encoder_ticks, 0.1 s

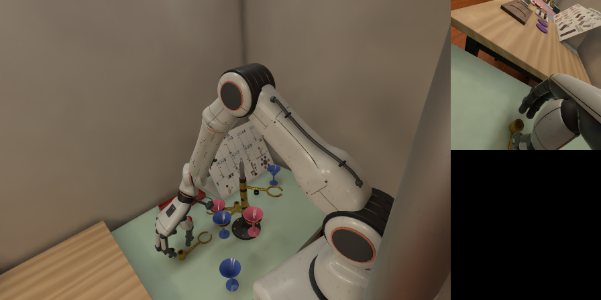R joints -16 43 104 47 45 -137, 540 263 61, 0 -5 -100, -3 100 -5, 41, tips 22 35 177, 34 97 178, 9 97 177, -14 58 94, -31 56 84. Torso joints 576. Base. Camera -106 367 790, 78 -41 -48, -51 -86 -9
1866,2543,3236,2587,2564,486,41,22,35,177,34,97,178,9,97,177,-14,58,94,-31,56,84,576,0,0,2048

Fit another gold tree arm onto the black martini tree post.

1867,2556,3234,2603,2555,477,40,22,35,177,34,97,178,9,96,177,-14,58,94,-30,56,84,576,0,0,2048
